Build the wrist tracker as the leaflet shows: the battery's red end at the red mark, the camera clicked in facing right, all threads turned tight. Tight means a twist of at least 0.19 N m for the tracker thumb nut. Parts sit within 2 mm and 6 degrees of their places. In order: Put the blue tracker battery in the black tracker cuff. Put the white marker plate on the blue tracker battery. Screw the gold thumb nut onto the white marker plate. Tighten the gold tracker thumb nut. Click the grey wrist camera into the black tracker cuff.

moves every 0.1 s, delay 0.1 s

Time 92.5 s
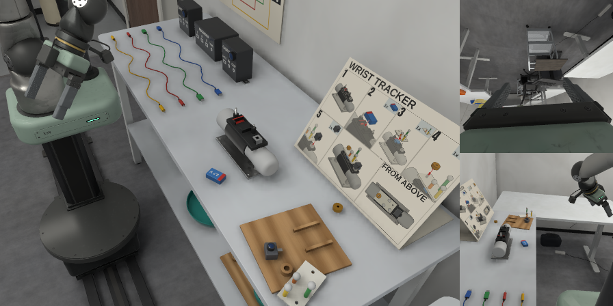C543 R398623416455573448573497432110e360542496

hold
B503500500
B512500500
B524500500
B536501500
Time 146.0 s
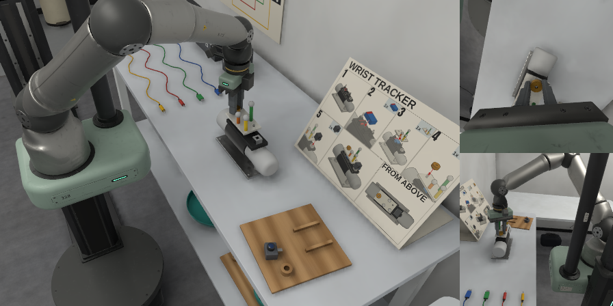C543 R503666471500600500570500571023e449570409

R500500501500554500500
R500500501500553500500e491487517
R500500501500542500500
R500500501499527500500
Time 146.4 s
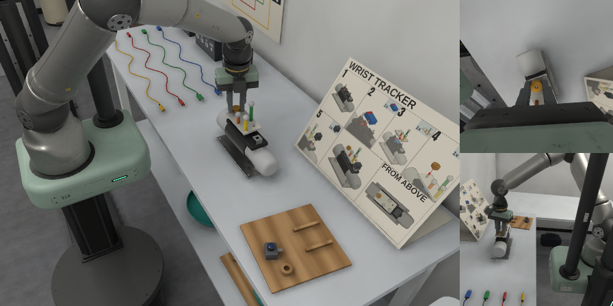C543 R503666471500600500600500500023e446564416

R500500501499519500500
R500500501500517500500
R500500501500518500500
R500500501500519500500
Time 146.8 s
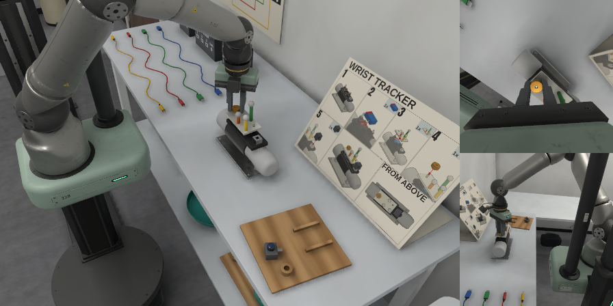C543 R503666471500600500595500469023e444563419

R500500501500530500500
R500500501500543500500
R500500501500539500500
R499500501500527500500
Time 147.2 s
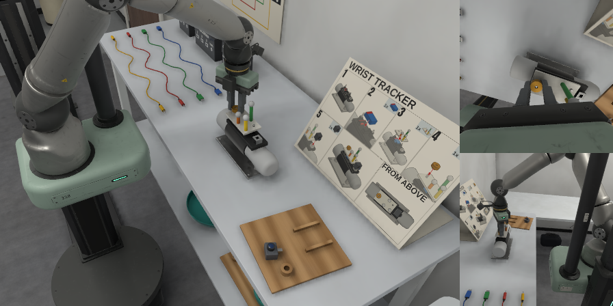C543 R503666471500600500573500432023e443560423

R499500501500520500500
R499500501500518500500
R499500501500517500500
R499500501500518500500
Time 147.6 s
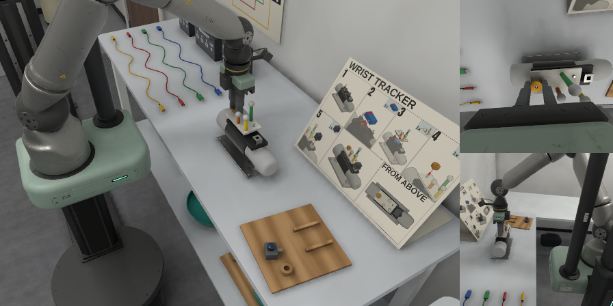C543 R503666471500600500542500409023e441559427

R499500501500530500500e497497506
R499500501500544500500
R499500501500551500500
R499500501500553500500
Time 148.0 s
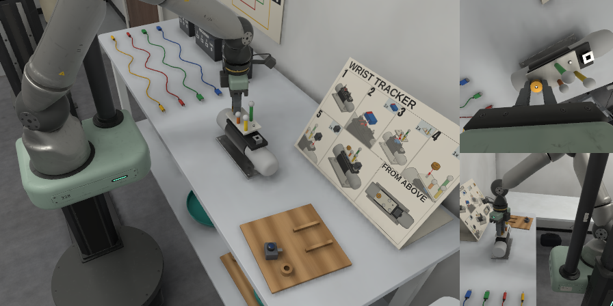C543 R503666471500600500499500400023e440558430

R499500501500554500500
R499500501500554500500
R500500501500554500500
R500500501500554500500
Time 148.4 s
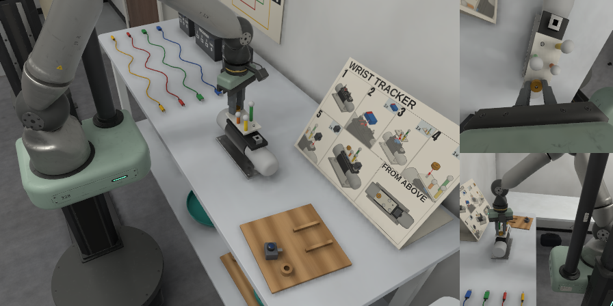C543 R503666471500600500420500440023e437555438

R500500501500554500500
R500500501500554500500
R500500501500550500500
R500500501500545500500
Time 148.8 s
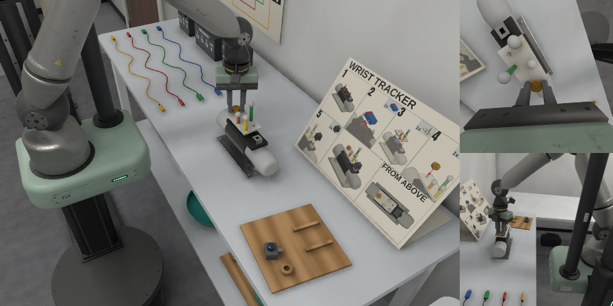C543 R503666471500600500402500517023e435555444

R500500501500529500500
hold
hold
R500500501500500500514
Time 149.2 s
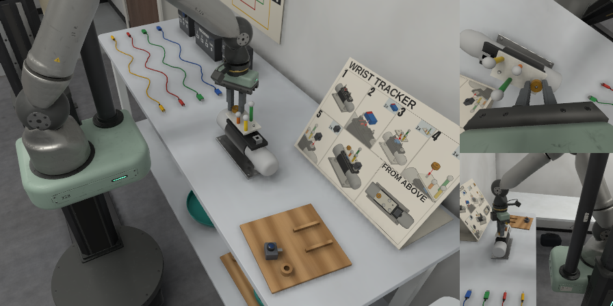C543 R503666471500600500413500550023e434555445

hold
hold
hold
R500500500500499501500
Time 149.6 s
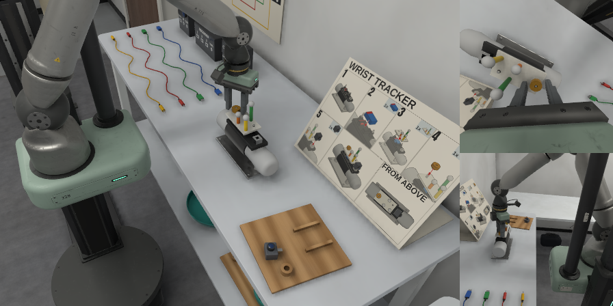C543 R503666472500600500413500550037e434555445

R500500500500489501500
R500500500500475500500
R500500500500461500500
R500500500500451500500
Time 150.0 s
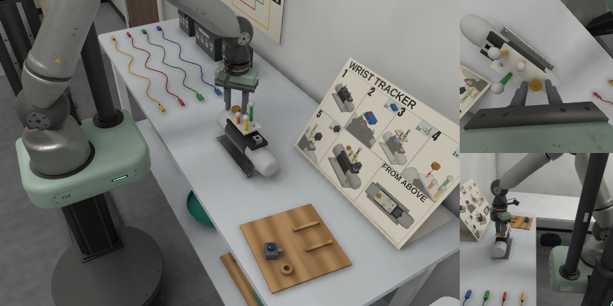C543 R503666472500600500401500517037e435555443

R500500500500447500500e505502485
R500500500500447500500
R500500499500447500500
R500500500500446500500
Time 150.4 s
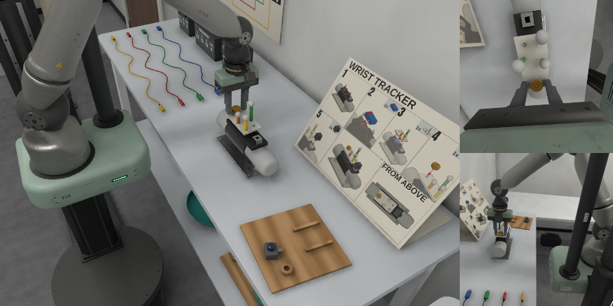C543 R503666472500600500420500440037e437556437

R500500500500446500500
R500500500500446500500
R499500500500446501500
R500501500500446501500
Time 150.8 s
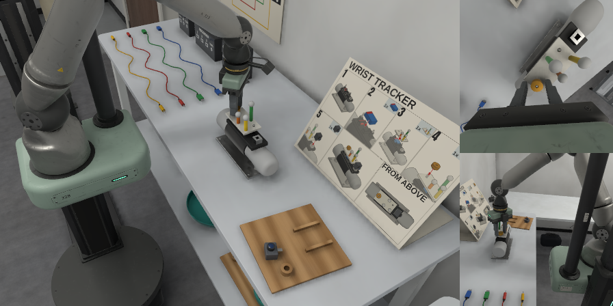C543 R503666471501600500480500402037e438557433

R501501500500446500500
R500500500500447500500e507507481
R499500500500446500500
R500500500500446500500
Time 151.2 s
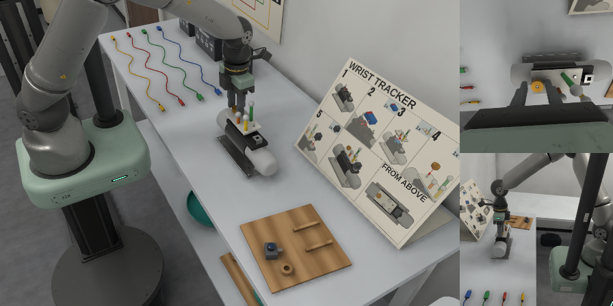C543 R503666472500600500566500425037e442560424

R500500500500446500500
R500500500500446501500
R500500500500447500500
R500500500500446500500
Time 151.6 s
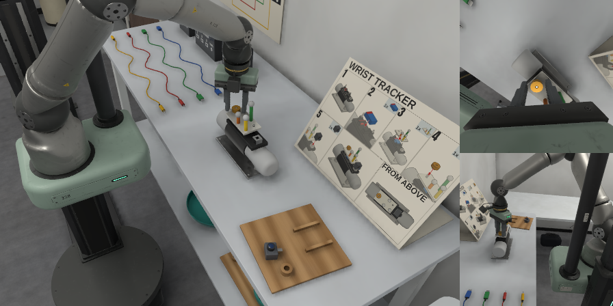C543 R503666472500600500599500487037e445563418

R500500500500446500500
R501501500500447500500e511517479
R500500500500446500500
R500500499500446500500
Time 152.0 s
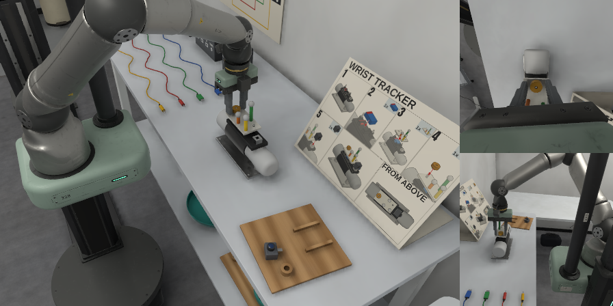C543 R503666471500600500570500571037e450571408

R500500500500446500500
R500501500500447500500
R500501500500450500500
R500500500500455500463e509518486
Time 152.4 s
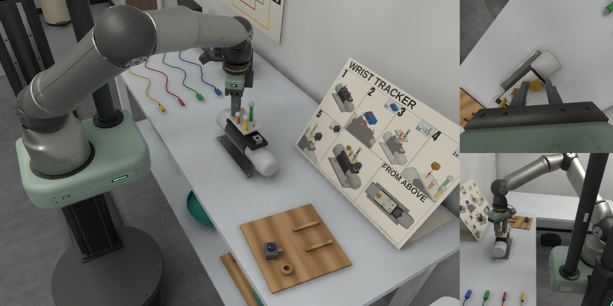C543 R503666471500600500498500600037e454579401

R500500500500471500500
R500500500
hold
hold
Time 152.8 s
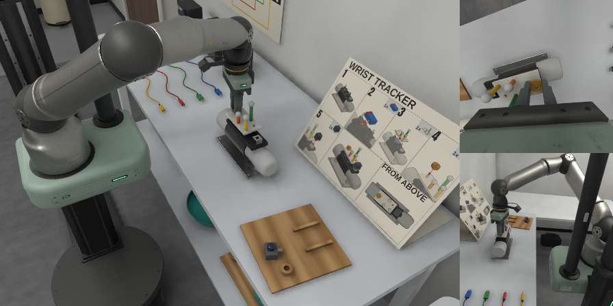C543 R503666471500600500472500596023e456582399

R500500501500511500500
R500500501500525500500
R500500501500538500500
R500500501500549500500
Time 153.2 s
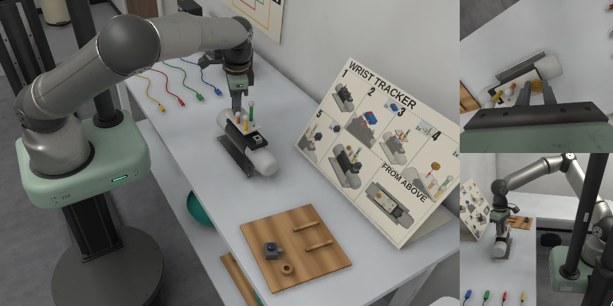C543 R503666471500600500506500600023e454578402

R500500501500553500500e491483515
R500500501500554500500
R500500501500554500500
R500500501500554500500
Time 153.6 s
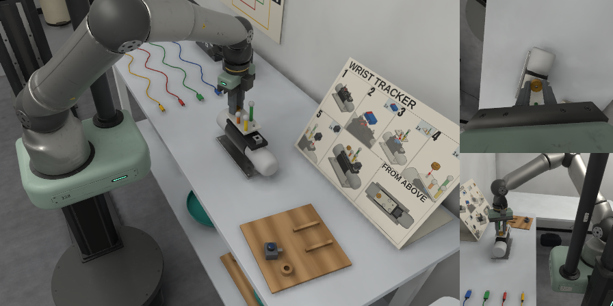C543 R503666471500600500577500564023e450570409

R500500501500554500500
R500500501500554500500
R500500501500554500500e492488517
R500501501500554500500
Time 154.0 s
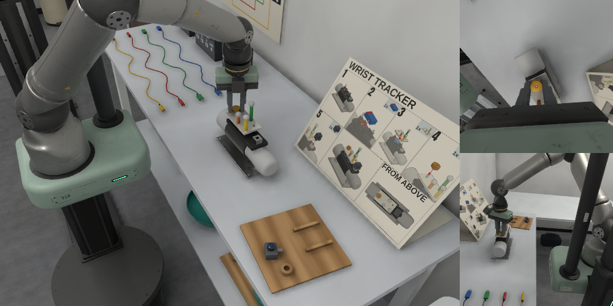C543 R503666471500600500599500487023e445564417

R500500501500554500500
R500500501500553500500
R500500501500550500500
R500500501500546500500
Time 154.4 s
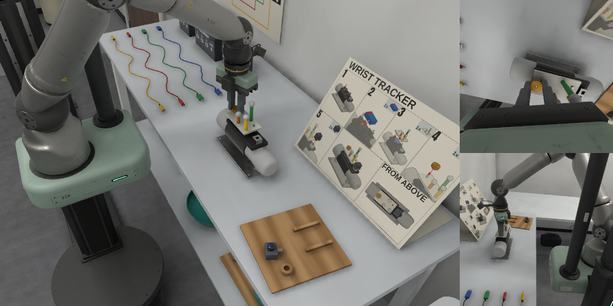C543 R503666471500600500560500420023e442560425

R500500501500537500500
R500500501500528500500
R500500501500523500500
R500500501500522500500
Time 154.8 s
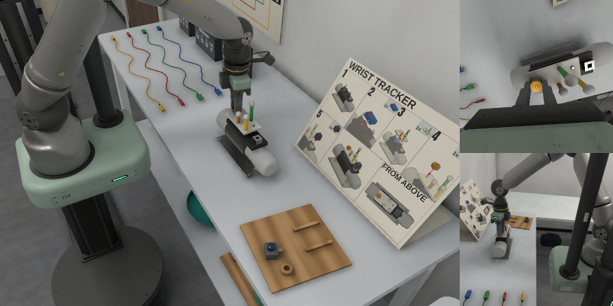C543 R503666471500600500521500402023e440558428

R500500501500523500500
R500500501500523500500
R500500501500522500500
R500500501500522500500
